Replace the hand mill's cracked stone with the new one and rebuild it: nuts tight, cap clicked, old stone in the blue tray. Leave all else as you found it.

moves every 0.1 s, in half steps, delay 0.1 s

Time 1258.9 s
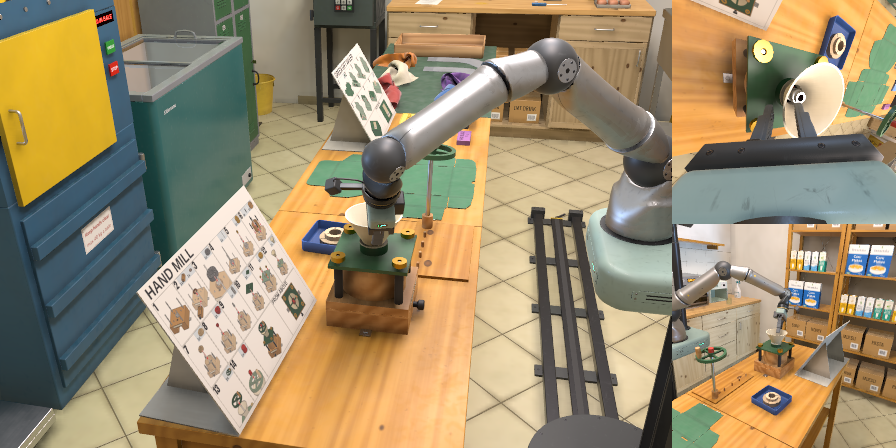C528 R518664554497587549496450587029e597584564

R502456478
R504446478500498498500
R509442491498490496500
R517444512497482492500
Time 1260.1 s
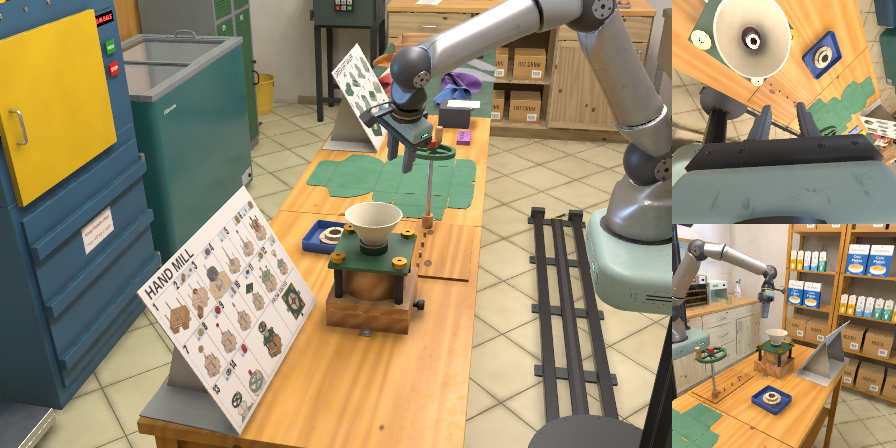C528 R532636581495594535438470572035e617561585

R534484598492458485503
R534488596491456487500
R532490594491456489500
R532490596491456489500
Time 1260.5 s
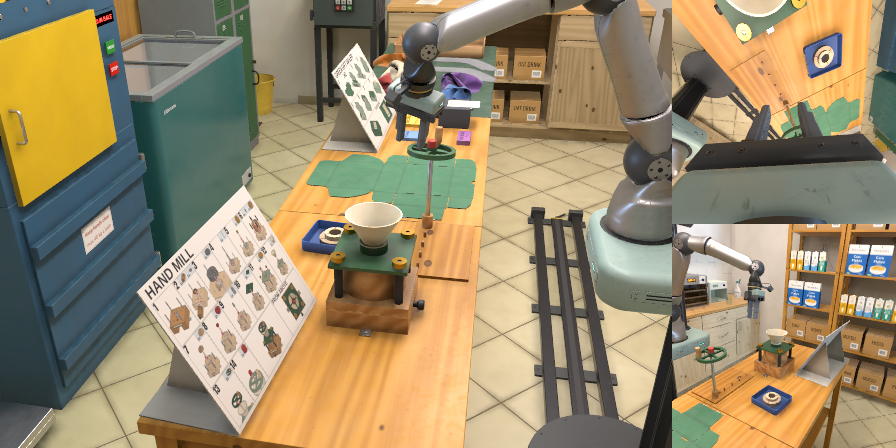C528 R539633602495596526414482549038e628555595

R532492598491456489503
R532494598491456491500
R532498598491456491500
R532500598493456493500
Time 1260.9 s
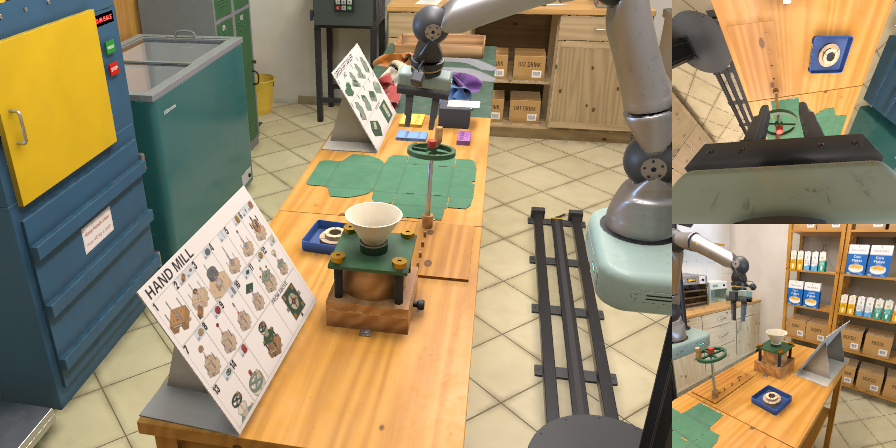C528 R546632624495598518402491518041e636553602

R532504598493454493503
R532508596493454493500
R530516592492458495500
R527526581492464497500
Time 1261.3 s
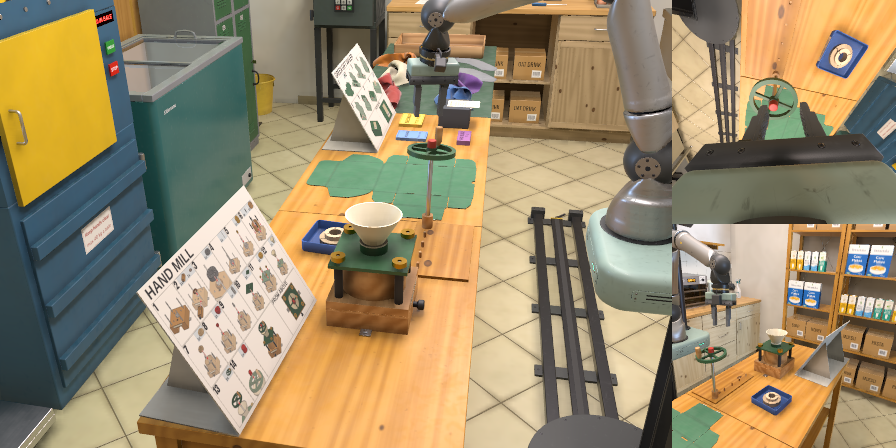C528 R553633645495599510401496485044e638553608

R519532562494472499500
R510534537498482500500
R506528517500492500500
R504512504500498500500
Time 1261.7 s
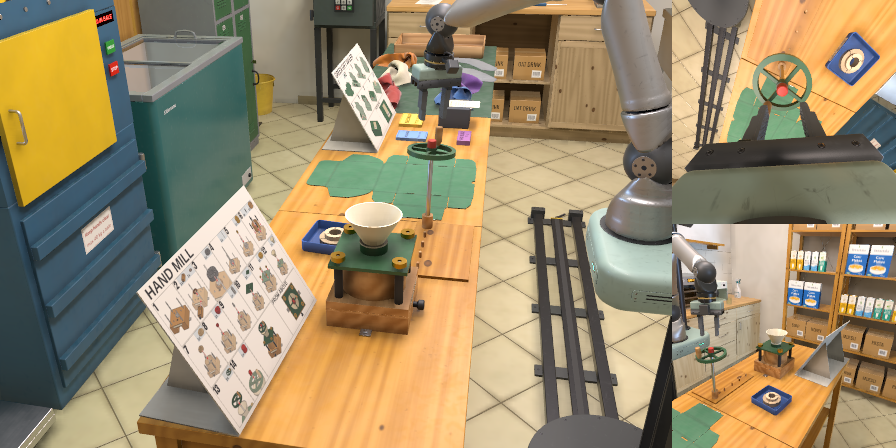C528 R557640657494600505406496467044e637555614

hold
hold
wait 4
R498522496502498500500
R499542492504496498500
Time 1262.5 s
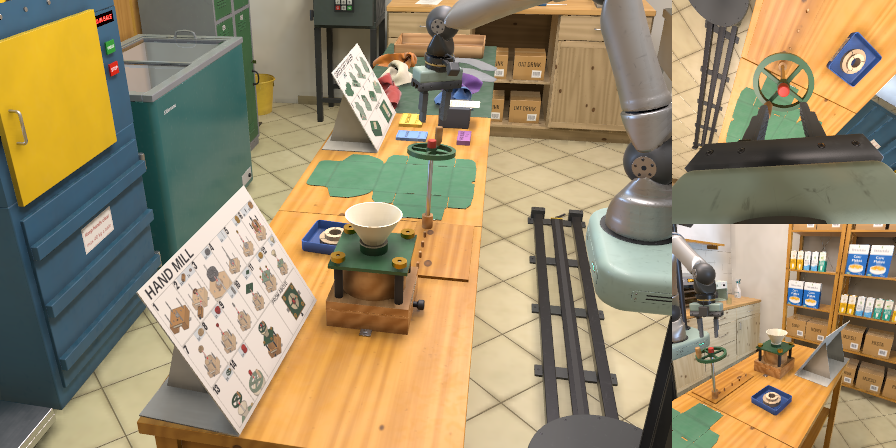C528 R557641657495600505406496467044e637555615

R499554492
R500556496502498500500
R500546500
R500530500
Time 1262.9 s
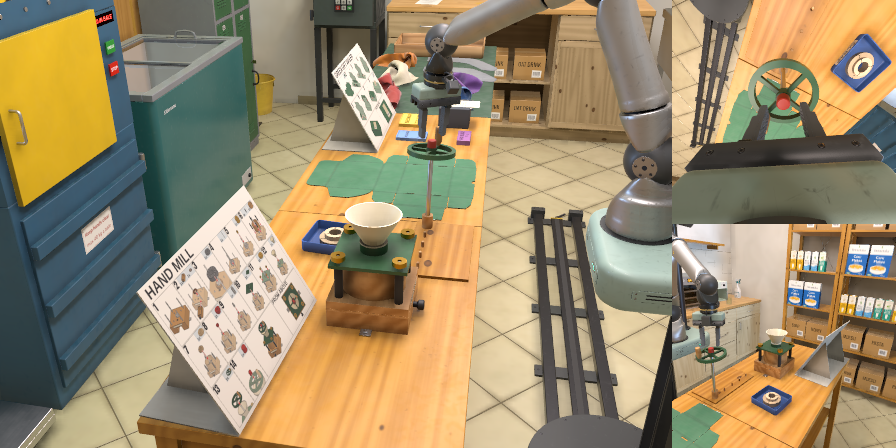C528 R557652656495600507406498465044e634556616

R500516500
hold
hold
R500498500500500500460
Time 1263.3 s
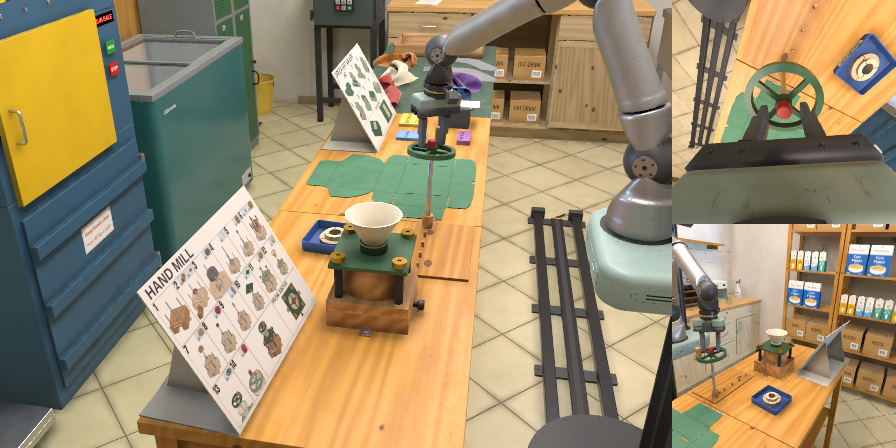C528 R557656656495600507406498465044e633557617

R500498500500500500460
R500500500500500500460
R500500500500500500490
R500500500500500500490
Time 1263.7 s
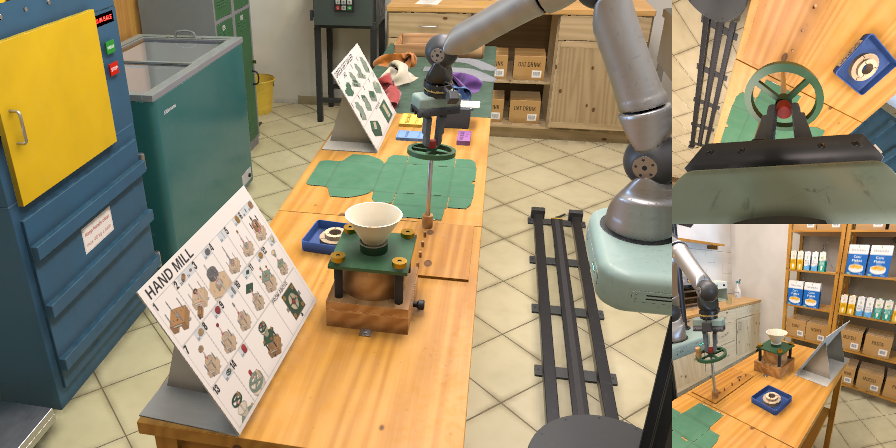C528 R557656656495600507406498465020e633557617

R500500500500500500490
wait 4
R498490498
R496478496502500498500
R494468495
R496462496500498498500
R498444498
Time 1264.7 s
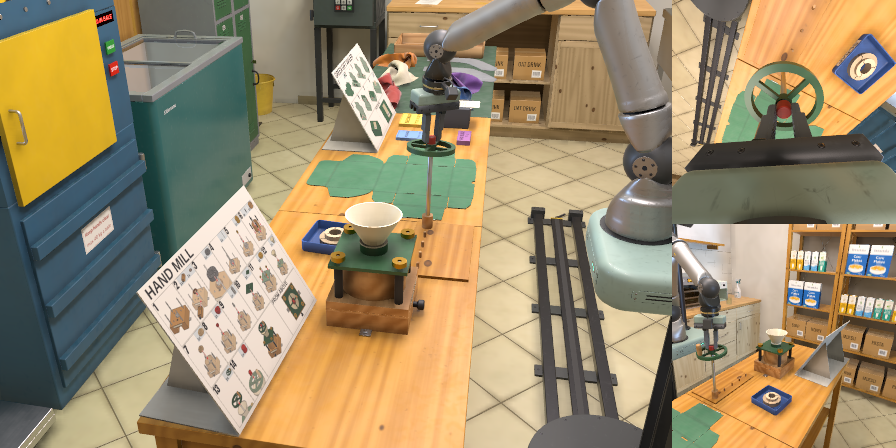C528 R556652655496600508406499465020e634556616

R498426496500500500500
R495414487
R490410477500498500500
R482412462
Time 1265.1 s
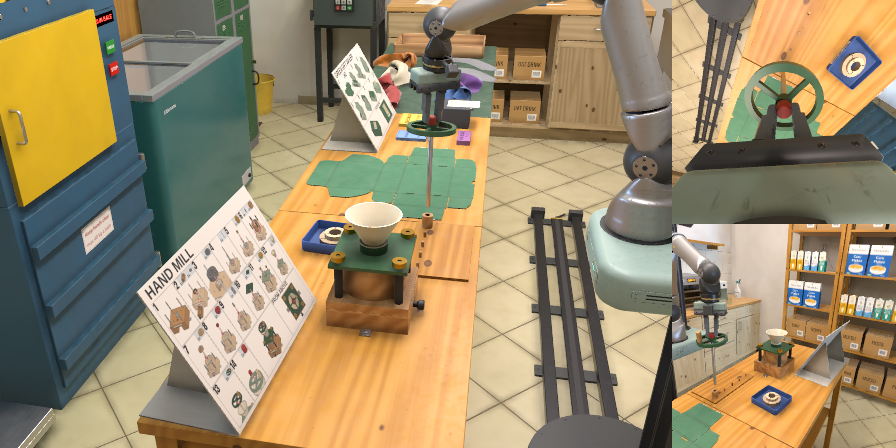C528 R556638654496600508407499464020e637554613

R478420447500496500500
R472430439500496500500
R471436433500496500500
R468444426500494500500
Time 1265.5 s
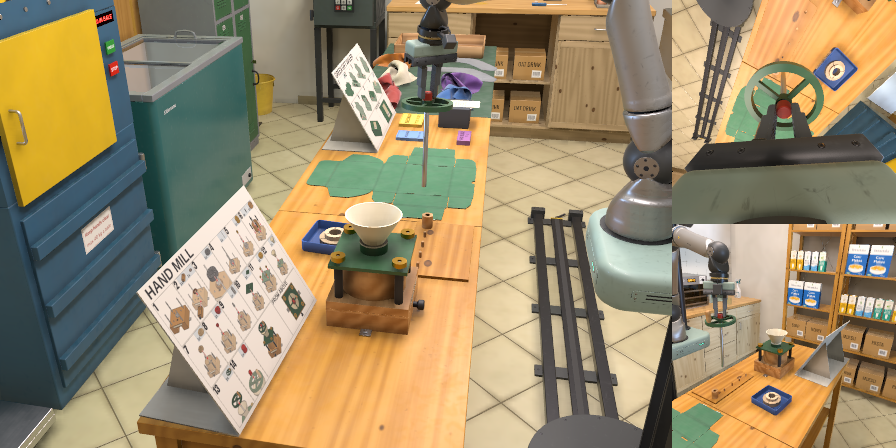C528 R551620643496600508408499462020e638553609

R466452422500494500500
R466458420500494500500
R467460418500494500500
R465464416500494500500
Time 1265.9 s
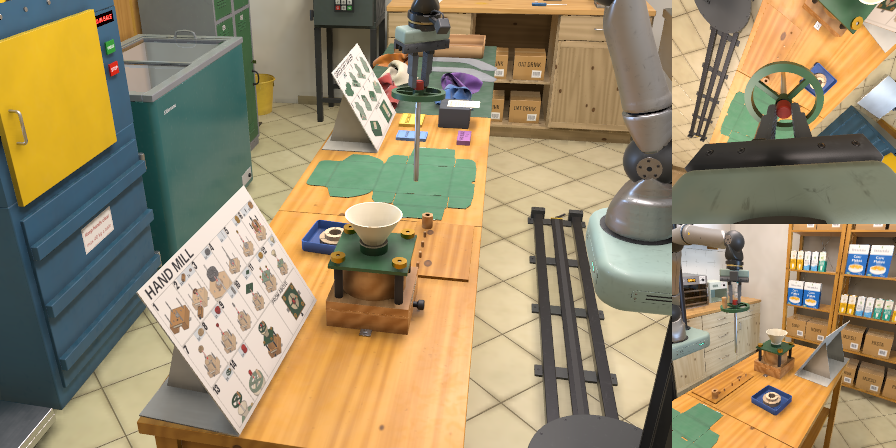C528 R544610626496600508409500458020e635554606

R463468416500494500500
R463472416500494500500
R463474414500494500500
R461478413500494502500
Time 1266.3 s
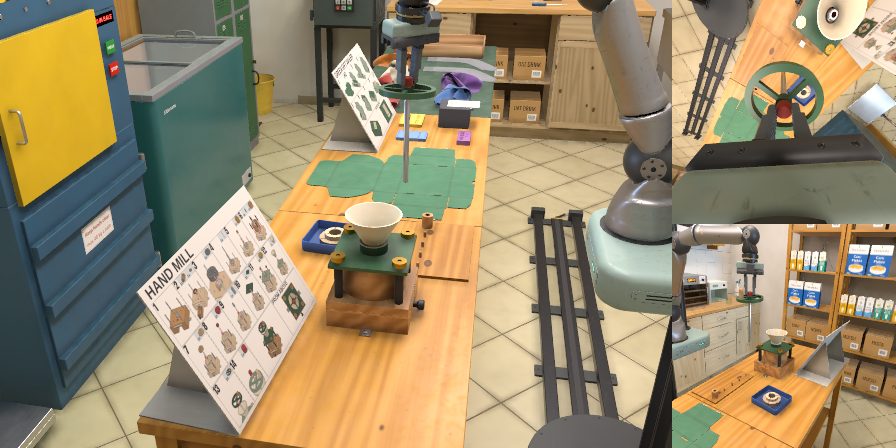C528 R536603607496600508411500454020e628556603

R463480414500494502500
R463484412500494500500
R463488412500494500500
R461496411500494500500
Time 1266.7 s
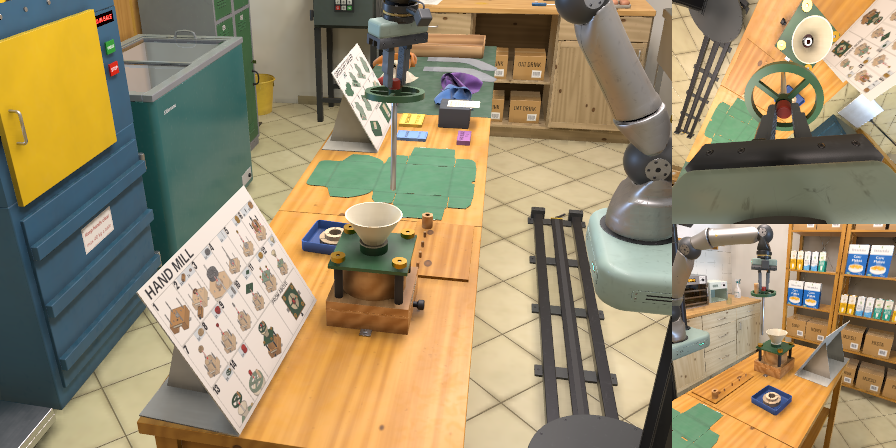C528 R527599588495600507414500450020e617561598

R465502416500494500500
R470514428500494500500
R478522447
R489526471
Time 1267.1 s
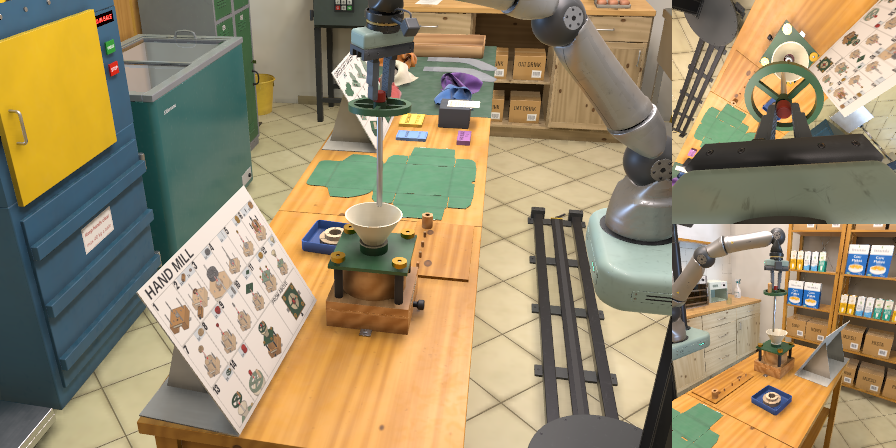C528 R519600570495600507416500446020e605570589

R495526487
R500514498
hold
hold
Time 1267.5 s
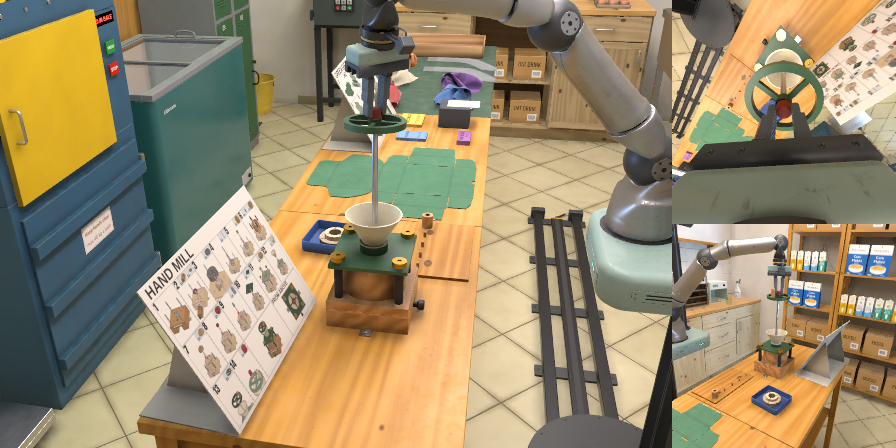C528 R518606565495600507416500446020e604571588

hold
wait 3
R498510502
R498522504
R498522504
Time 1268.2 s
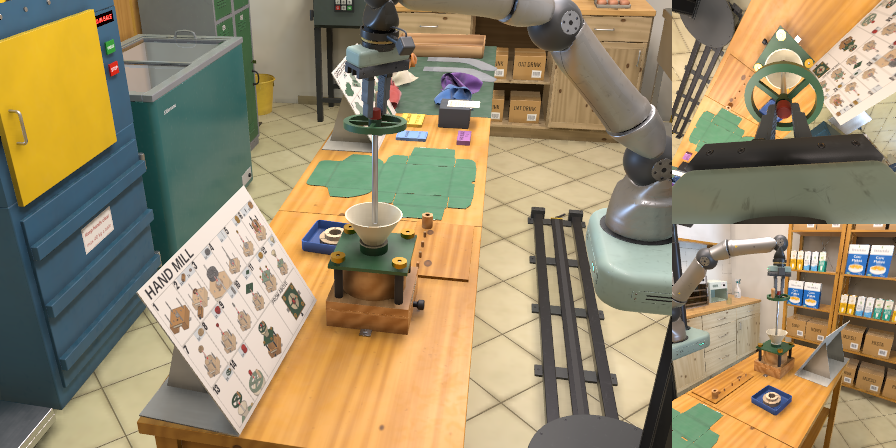C528 R518607566495600507416500446020e604571588

R500516502
R502514500
R502510500
R502510500
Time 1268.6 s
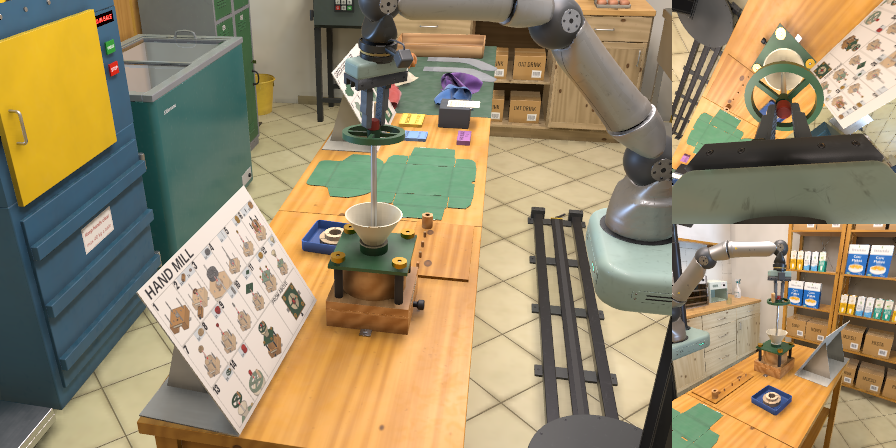C528 R517612566495600507416500446020e605570589

R500508498
R500504498
hold
hold
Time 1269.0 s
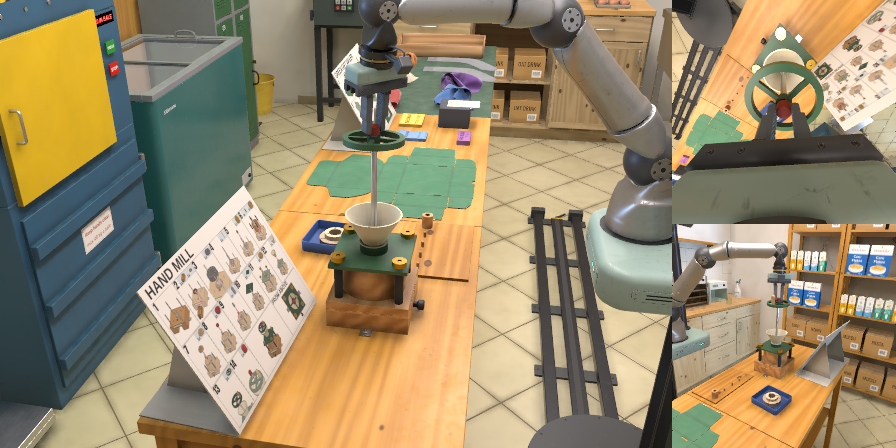C528 R517614566495600507416500446020e605570589

hold
R502510500
R502526498
R502534498
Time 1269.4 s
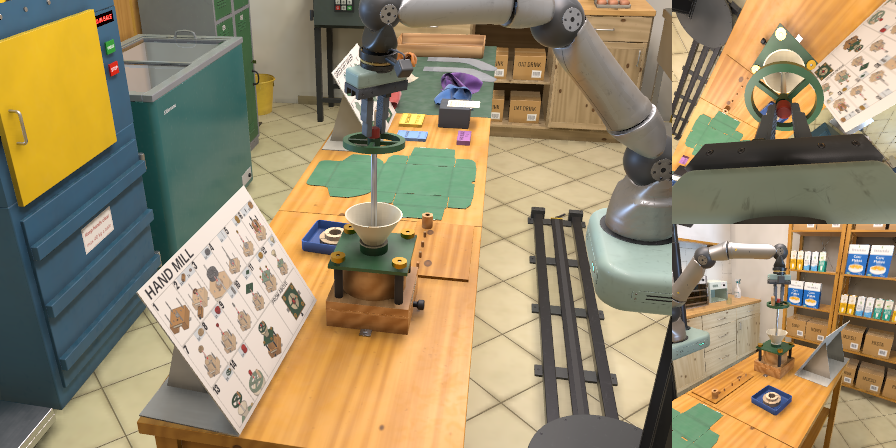C528 R517617566495600507416500446020e605569590

R502534498
R502526500
R500520500
R500516500
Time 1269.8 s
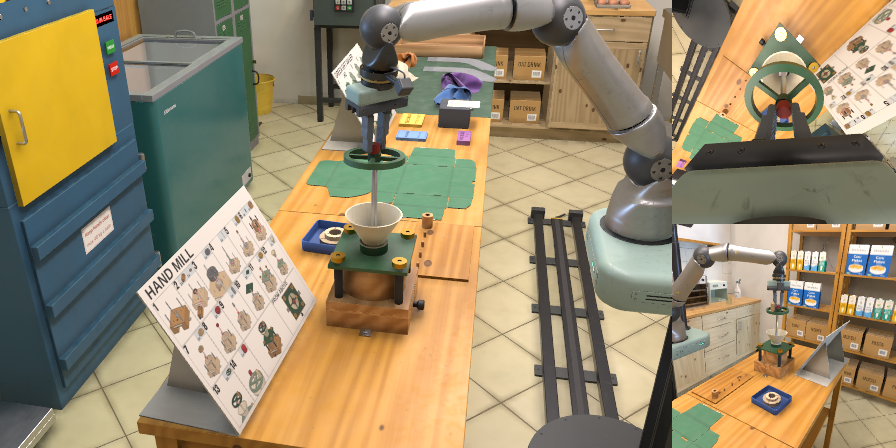C528 R517624566495600507416500446020e606569590

R502512500
R502506500
hold
hold
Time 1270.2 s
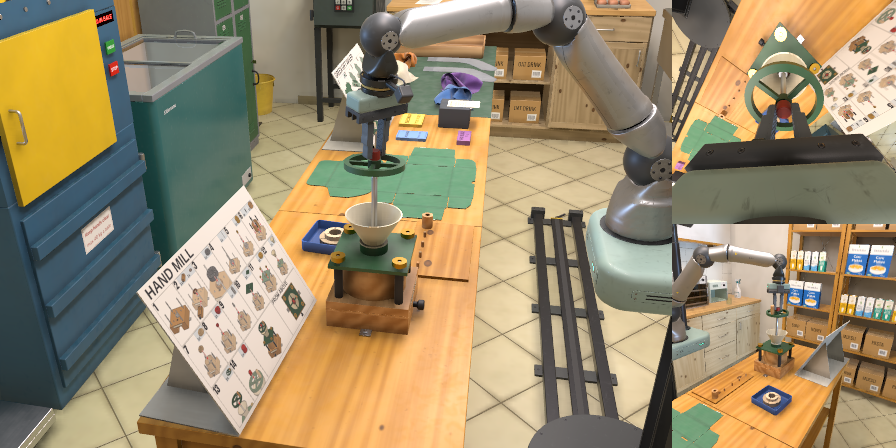C528 R517627566495600507416500446020e606569591

hold
R500510498
R498524496
R498526496
R500518498
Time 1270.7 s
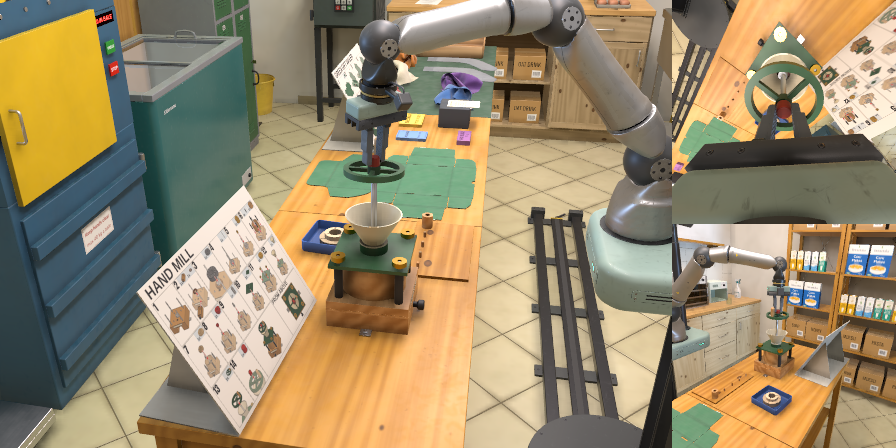C528 R517631565495600508416500446020e606569591

R502514500
R500514500
R500506500
hold
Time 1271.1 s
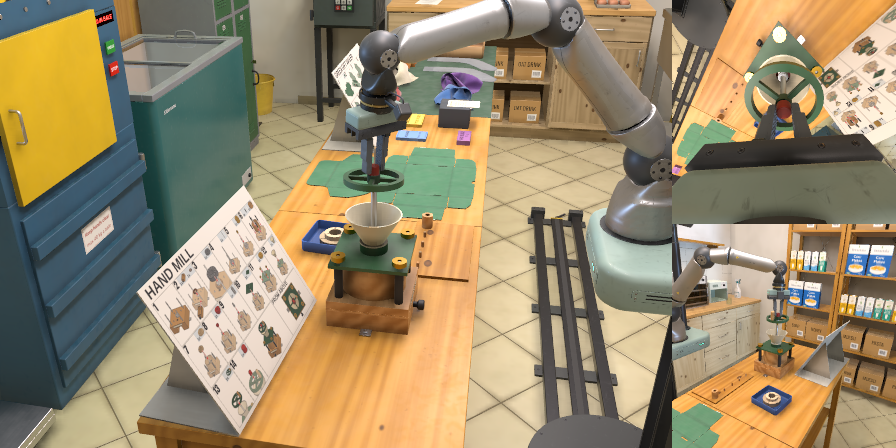C528 R517635565495600507416500446020e605569591

hold
hold
R500510498
R502524498
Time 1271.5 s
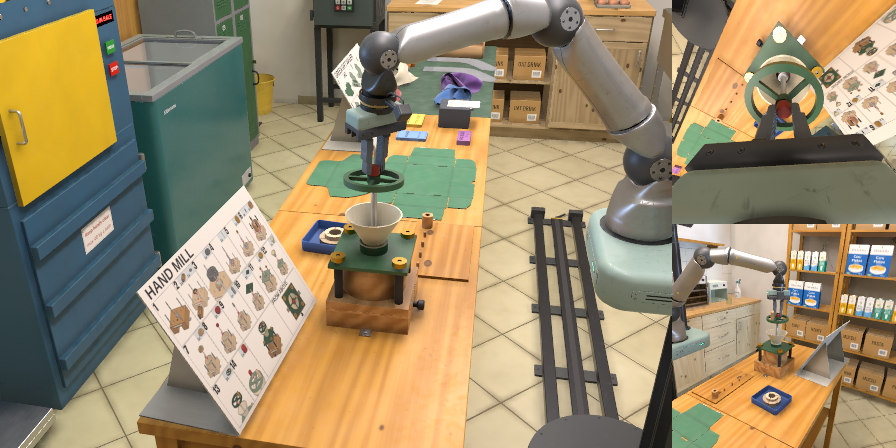C528 R517635565495600507416500446020e605569591

R502530498
R502528500
R500528500
R500528500
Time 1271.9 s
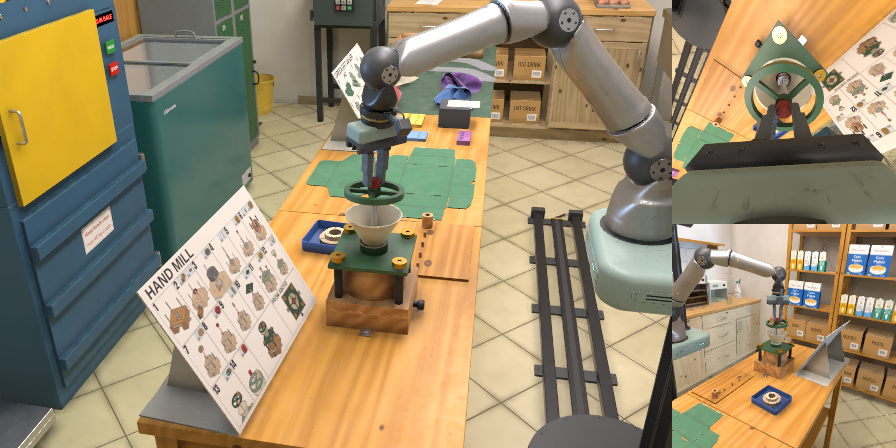C528 R517642565495600508416500446020e605570591

R500522500
R500514500
R502512500e495502510
R502510500e497502510
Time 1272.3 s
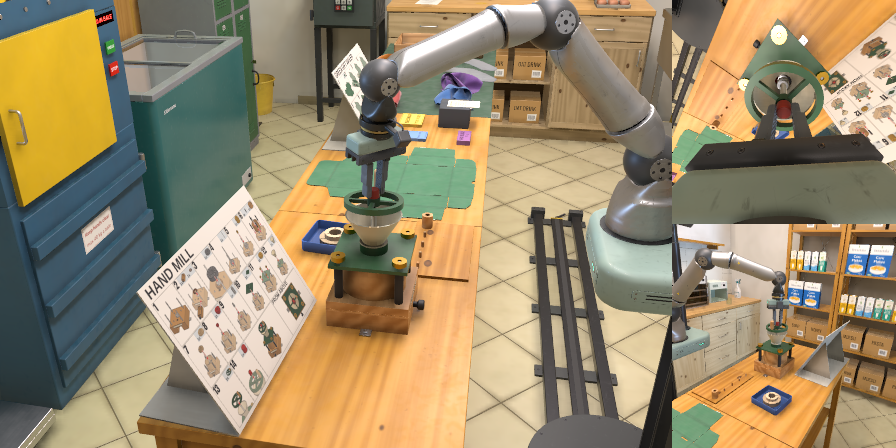C528 R517647565495600508416500446020e604571591

R500512500
hold
R500506500
R500500500
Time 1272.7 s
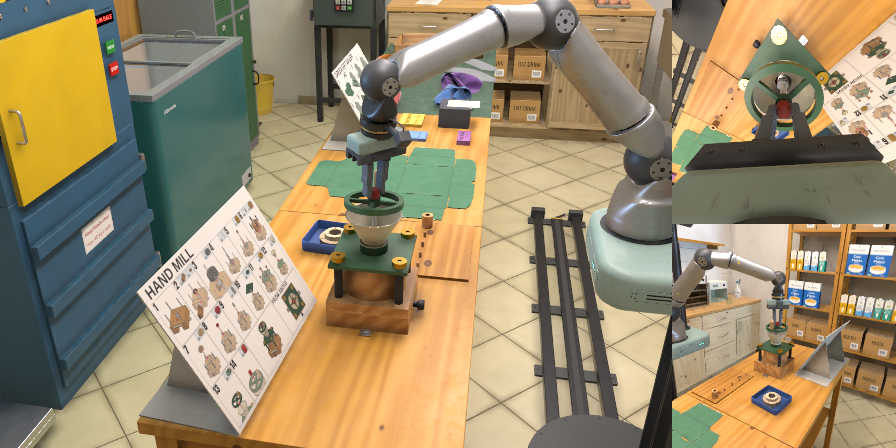C528 R517647565495600508416500446020e603571592

R500498500
hold
hold
R500502500500498500525
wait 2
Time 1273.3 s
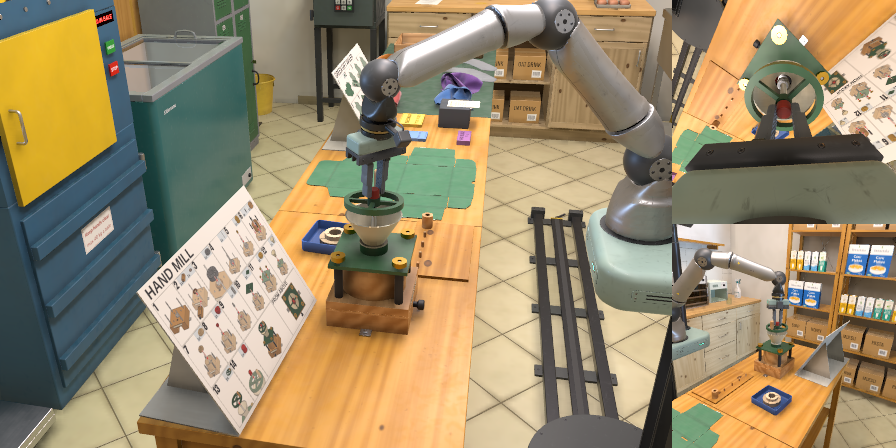C528 R517647565495600508416500445023e603571592

hold
R502490500
R500472500
R500452500
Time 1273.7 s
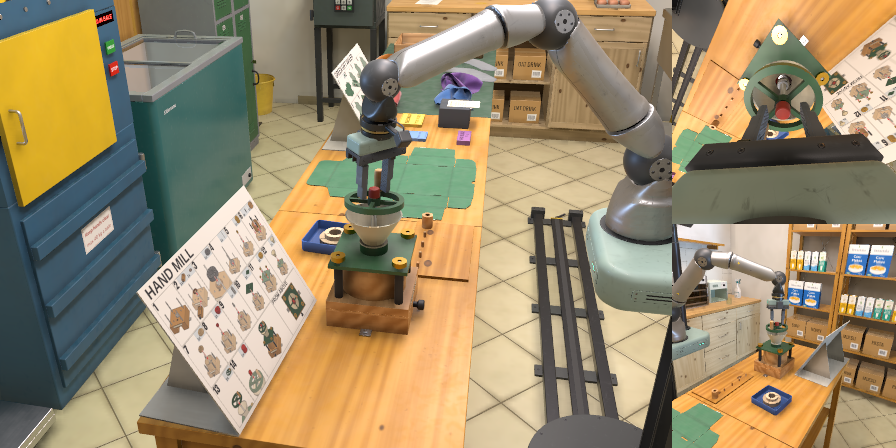C528 R517646565495600507417500445045e603571592

R500440498
R506438501
R518446502
R530446505
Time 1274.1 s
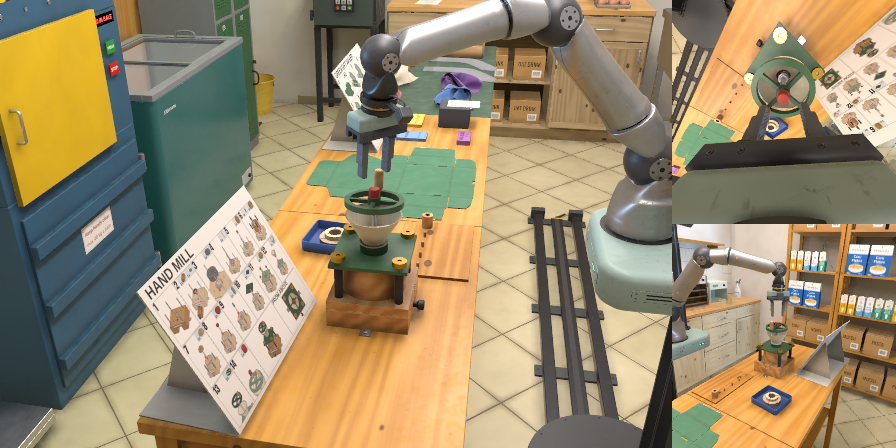C528 R518634565495600507417500445045e606569592

R542442506
R541444508
R534454506
R520472504
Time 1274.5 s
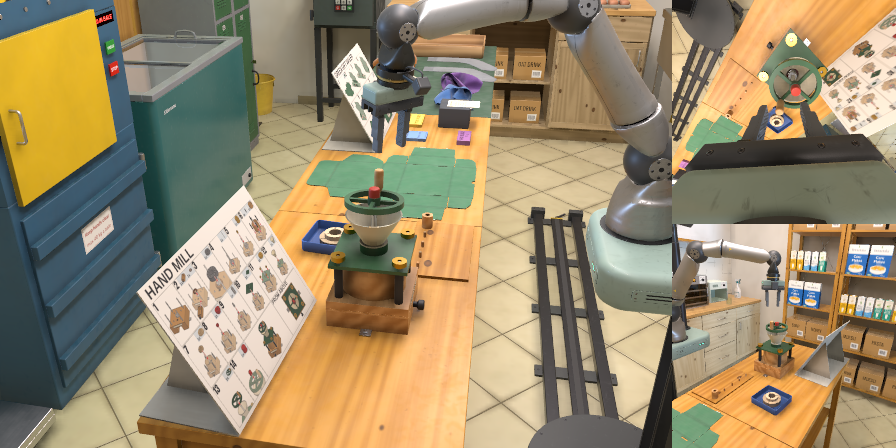C528 R526622566494600507417499445045e614563593

R508488501
hold
hold
hold
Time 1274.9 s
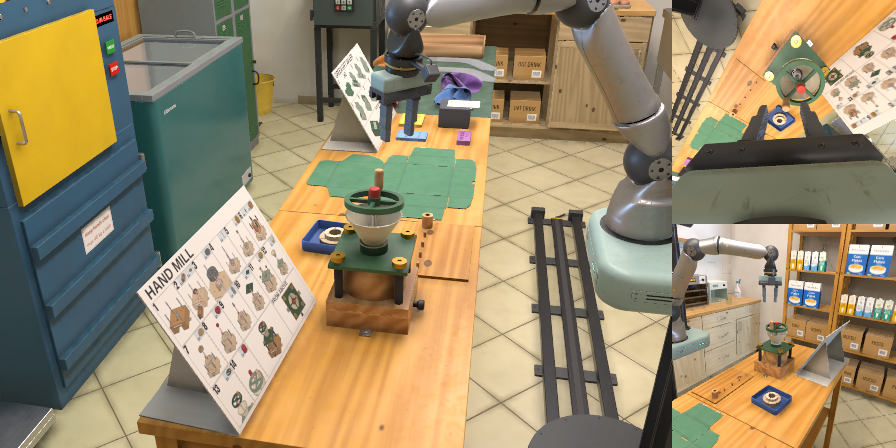C528 R528618567495600507417500445045e617561593

hold
hold
hold
hold
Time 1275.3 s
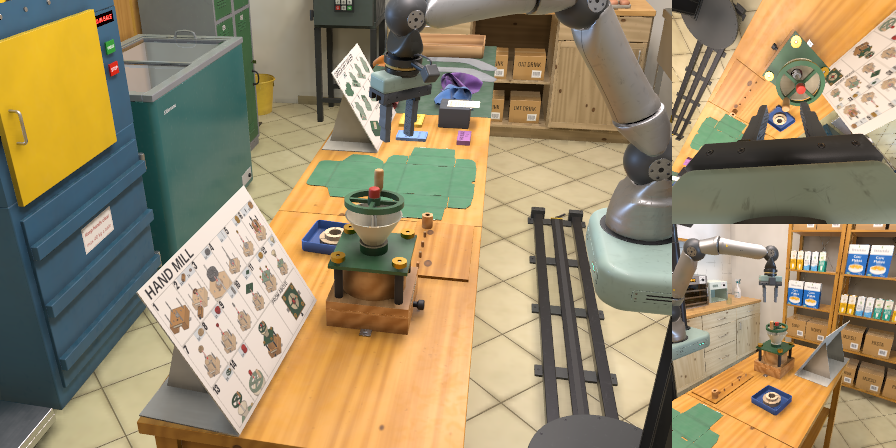C528 R528618567495600507417500445045e617561593

hold
hold
hold
hold
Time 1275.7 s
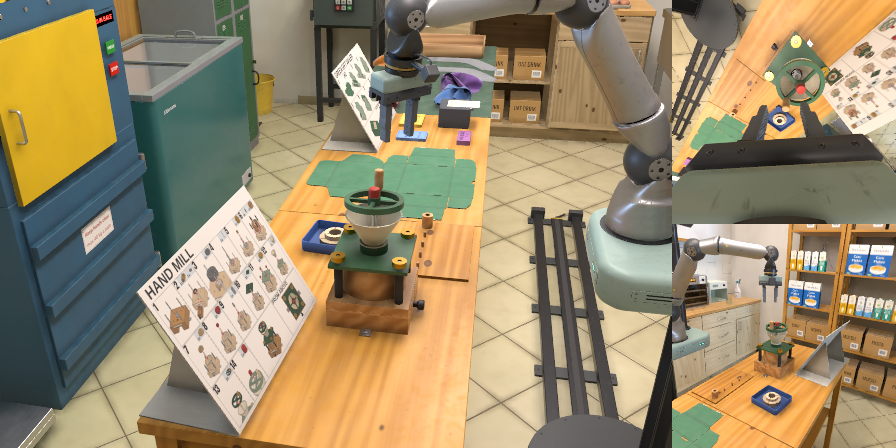C528 R528618567495600507417500445045e617561593

done
